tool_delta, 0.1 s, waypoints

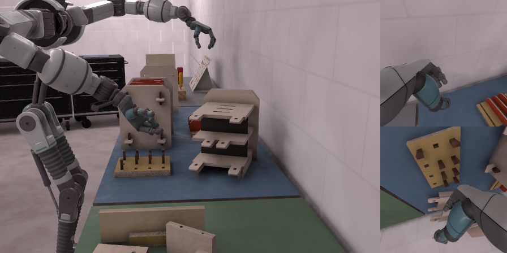R -132 369 1391, 80 2 -61, 32 84 44, 44, tips 21 10 153, 22 94 155, 9 54 93. L 85 150 2380, 3 88 -47, -100 1 -5, 42, tips 21 -27 153, 34 -89 154, 9 -89 154. Base. Camera 565, 0 26 96, 100 1 0

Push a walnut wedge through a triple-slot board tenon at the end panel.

R516502484503513516485t500511500i501489500m500500500 L500500500500500500499t500500500i500500500m500500501 B500500500
